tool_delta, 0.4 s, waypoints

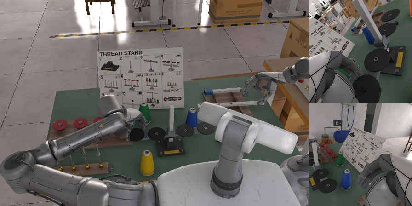R 388 785 975, -43 88 -22, -66 -14 74, 44, tips 14 21 134, 26 81 135, 7 81 136, -11 43 71. L -87 912 905, -1 100 0, -60 0 -80, 68, tips 12 -9 134, 26 -93 135, 7 -93 135, -11 -45 64. Base. Camera 1028, -1 64 77, 100 1 0

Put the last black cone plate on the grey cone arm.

R500500500501501501501t500499500r500501499 L498501502500500500485t500494500i500503500m500503500r500500500 B500499500
